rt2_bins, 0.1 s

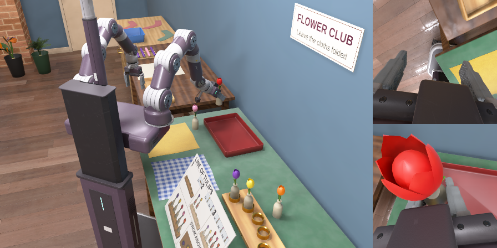R 560 -314 204, 64 -35 -68, -49 -87 0, 37. L 504 211 215, 0 0 -100, 0 -100 0, 94. Base. Camera -1036 -812 1074, 77 35 -53, 39 -92 -3

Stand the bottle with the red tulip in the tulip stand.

0 115 117 129 128 128 143 190 128 128 128 128 128 128 0 128 128 128
